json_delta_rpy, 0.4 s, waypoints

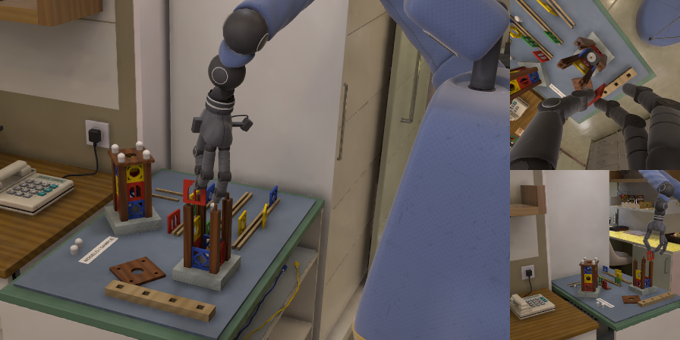R 626 16 284, 20 3 -98, -82 54 -16, 21, tips 0 -11 178, 15 57 178, -15 9 176. Base. Camera -287 1128 930, 52 -75 -39, -81 -58 4

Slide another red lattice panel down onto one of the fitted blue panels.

{"arm": {"position": {"x": 7.0, "y": -20.5, "z": -4.5}, "rotation": {"roll": -7.3, "pitch": 3.0, "yaw": -0.6}, "grip": 0.04, "thumb": {"thumb_x": 0.0, "thumb_y": 2.3, "thumb_z": -0.7}, "index": {"index_x": 0.0, "index_y": 0.1, "index_z": -0.1}, "middle": {"middle_x": 0.0, "middle_y": -4.0, "middle_z": -1.9}}, "base": {"forward": 0.0, "left": -0.2, "turn_left": -0.1}}
